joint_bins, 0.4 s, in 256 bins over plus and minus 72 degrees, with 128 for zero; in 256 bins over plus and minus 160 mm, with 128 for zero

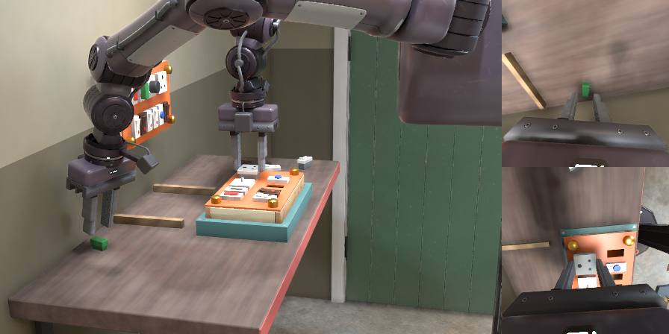R joints 109 20 -117 107 -66 11 85, 428 -57 82, 0 -1 -100, -100 -1 0, 39. L joints 103 35 -125 79 -52 9 119, 619 224 49, 23 -8 -97, 32 95 0, 29. Torso joints 750. Base. Camera 98 1119 432, 26 -92 -28, -96 -26 -3

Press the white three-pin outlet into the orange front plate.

127 128 128 127 128 127 128 68 128 128 128 128 128 128 128 68 128 128 128 128
